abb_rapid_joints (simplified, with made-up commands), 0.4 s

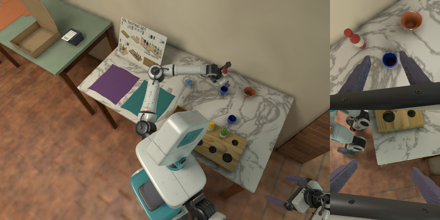R joints 139 70 -115 88 -49 104 -70, 399 -350 220, -4 42 -91, 100 9 0, 128. L joints 116 45 -107 87 -95 68 39, 649 276 155, 56 1 -83, -6 -100 -5, 68. Torso joints 225. Base. Camera -59 -219 1246, 22 43 -87, 83 -55 -6
T_ROB_R: MoveAbsJ [139.2,69.5,-115.5,88.0,-49.1,104.2,-69.6], v10, fine, tool0;
T_ROB_R: g_MoveTo 128.0;
T_ROB_L: MoveAbsJ [116.5,45.1,-107.3,86.5,-94.7,67.7,38.7], v10, fine, tool0;
T_ROB_L: g_MoveTo 68.2;
Set_torso [225.0];
Set_base [0.0,0.0,0.0];

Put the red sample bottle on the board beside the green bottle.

T_ROB_L: MoveAbsJ [112.2,45.5,-107.8,76.3,-102.3,60.2,42.9], v300, fine, tool0;
